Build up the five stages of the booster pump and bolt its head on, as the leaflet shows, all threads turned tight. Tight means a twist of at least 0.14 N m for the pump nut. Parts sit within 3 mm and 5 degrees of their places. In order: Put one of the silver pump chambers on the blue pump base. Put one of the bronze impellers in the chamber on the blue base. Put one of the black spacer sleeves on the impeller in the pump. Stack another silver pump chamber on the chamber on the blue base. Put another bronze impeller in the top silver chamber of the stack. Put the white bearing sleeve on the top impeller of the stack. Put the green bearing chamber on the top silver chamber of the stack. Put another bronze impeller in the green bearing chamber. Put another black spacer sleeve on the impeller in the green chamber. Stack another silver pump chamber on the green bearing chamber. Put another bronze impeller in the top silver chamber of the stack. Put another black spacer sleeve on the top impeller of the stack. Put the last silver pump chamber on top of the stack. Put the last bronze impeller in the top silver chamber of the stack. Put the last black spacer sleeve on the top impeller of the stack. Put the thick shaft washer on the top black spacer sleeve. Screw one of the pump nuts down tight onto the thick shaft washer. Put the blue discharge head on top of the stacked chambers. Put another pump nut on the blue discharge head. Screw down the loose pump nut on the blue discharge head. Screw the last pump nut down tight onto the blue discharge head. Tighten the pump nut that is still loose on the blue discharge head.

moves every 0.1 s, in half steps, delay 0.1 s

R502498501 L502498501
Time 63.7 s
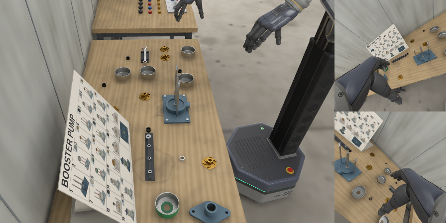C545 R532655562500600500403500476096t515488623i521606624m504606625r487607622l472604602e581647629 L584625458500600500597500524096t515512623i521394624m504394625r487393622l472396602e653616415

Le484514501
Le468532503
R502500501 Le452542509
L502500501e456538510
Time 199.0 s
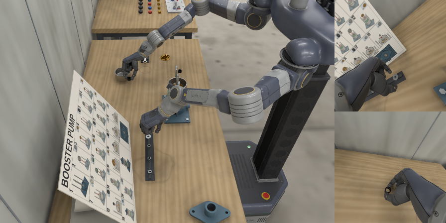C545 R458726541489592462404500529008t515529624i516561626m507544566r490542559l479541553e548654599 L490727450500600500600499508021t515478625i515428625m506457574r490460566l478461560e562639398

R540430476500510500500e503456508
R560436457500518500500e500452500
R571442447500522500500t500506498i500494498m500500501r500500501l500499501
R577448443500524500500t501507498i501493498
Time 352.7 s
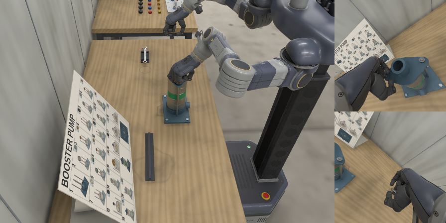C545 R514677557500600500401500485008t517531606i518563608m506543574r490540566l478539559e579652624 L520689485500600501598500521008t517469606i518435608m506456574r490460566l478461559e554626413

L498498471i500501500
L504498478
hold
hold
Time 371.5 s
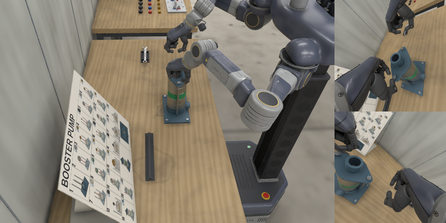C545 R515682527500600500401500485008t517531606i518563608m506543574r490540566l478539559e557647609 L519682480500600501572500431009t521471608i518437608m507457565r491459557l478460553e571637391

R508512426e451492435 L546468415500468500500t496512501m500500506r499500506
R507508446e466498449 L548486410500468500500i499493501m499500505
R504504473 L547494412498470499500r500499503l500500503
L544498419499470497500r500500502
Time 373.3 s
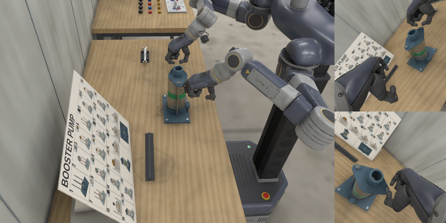C545 R516685512500600500401500485008t517531606i518563608m506543574r490540566l478539559e545645594 L535677448501600500593500465032t515486608i516421609m506457574r490460566l479461559e606639376

R501504503500472500500
R501506503500466500500
R501506503500466500500
R501506503500466500500e520514529
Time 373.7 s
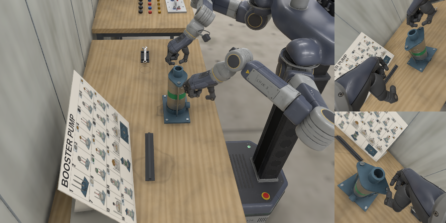C545 R516686512500600500405500468008t517531606i518563608m506543574r490540566l478539559e547648598 L535677448501600500593500465032t515486608i516421609m506457574r490460566l479461559e606639376

R502506501498468499500t500502500 Le500496500
R500510500498478499500t500503499i500497499m500500499
R502514501500490500500t500502500i500498500m501500500
R502512501t500503498i500496498m500500499r500500499
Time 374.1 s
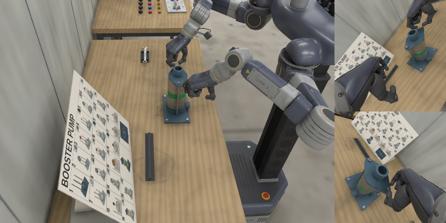C545 R516687512500600500414500449007t518531606i518563608m506543574r490540566l478539559e551651603 L535677448500600500593500465032t515486608i516421609m506457574r490460566l479461559e606638376

R502506501t500500501i500499500m500500501r500500501
R502504501t500502499i500497499m500500499r500500499
R504504502t501505498i501495498m500500497r500500497l501500498
R504504502t500499501i500501501m500500501r500500501l501500501
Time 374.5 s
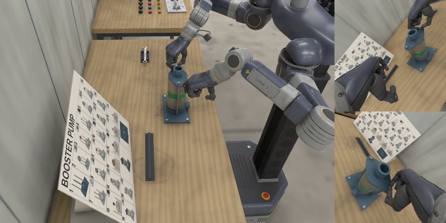C545 R516690512500600500415500447003t518534606i518560607m506543574r490540566l478539559e551652603 L535677448501600500593500465032t515486608i516421609m506457574r490460566l479461559e606638376

R504504502m500500502r500500501
R504504502m500500502
Rt500503499i500498500
Rt501512494i502489495m500500497r500500498l500500498
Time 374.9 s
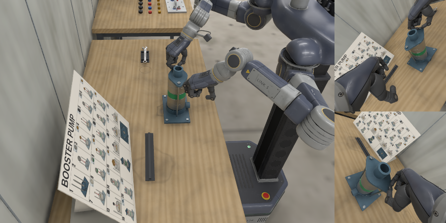C545 R516690512500600500415500447003t518534606i518560607m506543574r490540566l479539560e551652603 L535677448500600500593500465032t515486608i516421609m506457574r490460566l479461559e606638376

Rt503520488i504482489r500500497
Rt503522486i504480487m500500497l501500497
Rm500500497r500500497l501500497
R504504502500510500500m500500497r500500497
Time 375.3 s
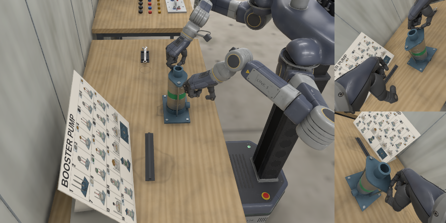C545 R516690512500600500415500447001t518536605i518559607m506543571r490540564l479539558e551652603 L535677448501600500593500465032t515486608i516421609m506457574r490460566l479461559e606638376

R504504502500522500500m500500497l500500498
R504504502501540498500i504479486m500500497r500500497l500500498
R504506502501558498500
R505506503501576498500m500500497r500501497l500501498e457476436
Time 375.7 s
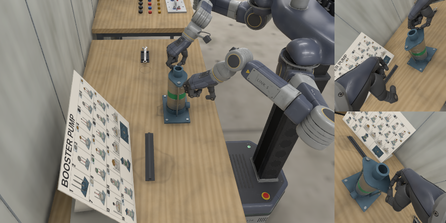C545 R516690512500600499408500462000t517536606i519560607m506543568r490540560l479539555e549651601 L535677448500600500593500465032t515486608i516421609m506457574r490460566l479461559e606638376

R505506503501588498500e454468419
R505506503503588499500e458446415
R504506502503580499500m500501498r499501498l500501498e472424423
R503504503502560501500e486434440
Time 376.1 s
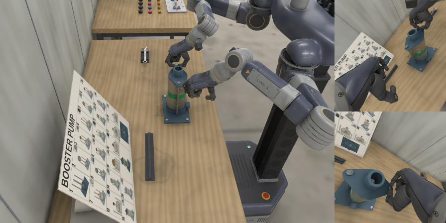C545 R517690512500600500402500521000t517536606i519560607m506543565r490541558l479540553e540643585 L535677448501600500594500465032t515486608i516421609m506457574r490460566l479461559e606638376

R503504503500542500500e493458462
R503504503500524500500m500501499r500502499l500501499
hold
hold
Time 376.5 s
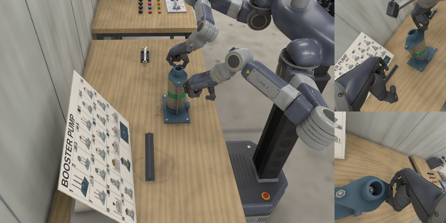C545 R517690512499600500414499552001t516536606i519560607m506544563r490542556l478541551e538633576 L535677448500600500594500465032t515486608i516421609m506457574r490460566l479461559e606638376

hold
Rt504517489i503484490e502490501
R502502505t501506497i501494497e504482500
R502500505t500499500i500501500e504482500
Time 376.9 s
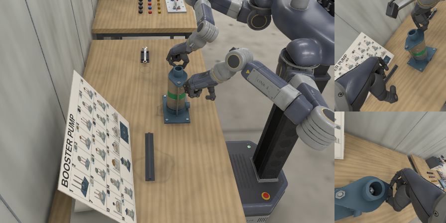C545 R517690512499600500415499552001t517536606i519560607m506545563r490543556l478542551e538632575 L535677448501600500593500465032t515486608i516421609m506457574r490460566l479461559e606638376

Rt500498500i500502500e504482500
R501496503t500497500i500503500
R501494503498498499500
R501494503498490499500i500501500
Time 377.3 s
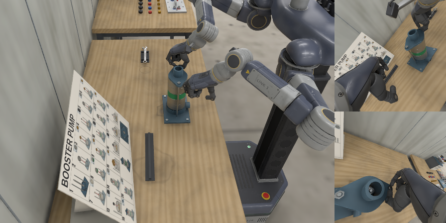C545 R517690512500600500415499552004t517534606i519561607m506545563r490543556l478542551e539628575 L535677448501600500593500465032t515486608i516421609m506457574r490460566l479461559e606638376

R501496503500478500500t500499500m500499503r500498502l500499502
R502498501500458500500m500499506r500499504l500499503
R502500501500438500500t500499501i499501501r500497505l501498506
R501500503500420500500t501499501m500500506r500499506l500499504
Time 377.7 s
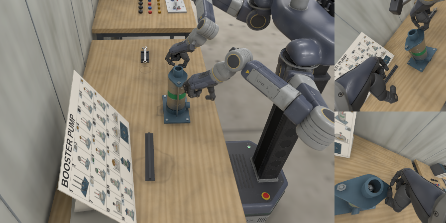C545 R517689512500600500407500536006t517532606i519562607m506544565r490542558l478541552e541628580 L535677448501600500593500465032t515486608i516421609m506457574r490460566l479461559e606638376

R501500503498410499500m500500506
R499498502497410501500r500500504l500500502e547532588
R499498502499418502500t500501500m500500503r500500503l501499503
R500498500499438502500t500503499i500497499m500500501
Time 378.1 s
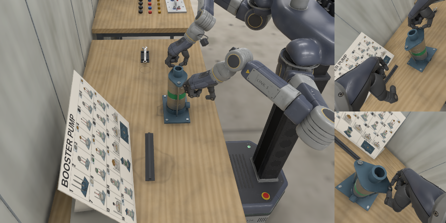C545 R516689512501600500404501473007t518531607i518563608m506544573r490540564l478540556e549633598 L535677448501600500593500465032t515486608i516421609m506457574r490460566l479461559e606638376

R500498500497460501500t500502500i500498500
R500500500498480499500t500503498i500497498
R502502501t501506497i501494497m500500497r500500497l500501498
R504504502500498500500t500499500i500500501m500500501r500500501l500500501
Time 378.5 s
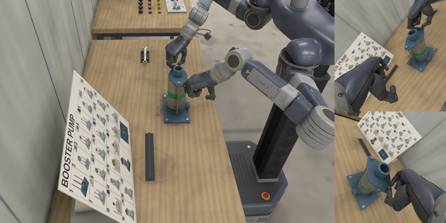C545 R516689512500600500418500443004t518534606i518561608m506544574r490540566l479539559e554638605 L535677448501600500593500465032t515486608i516421609m506457574r490460566l479461559e606638376

R504506502t500499500i500498500m499500500r499500500l501500500e501494498
Rt500502499i500496499m500500497r500501498l500500498e499498497
R502504501t500502499i500497498m500500497r500500497l501500497
Rt500502500i500497499m500500497r500500497
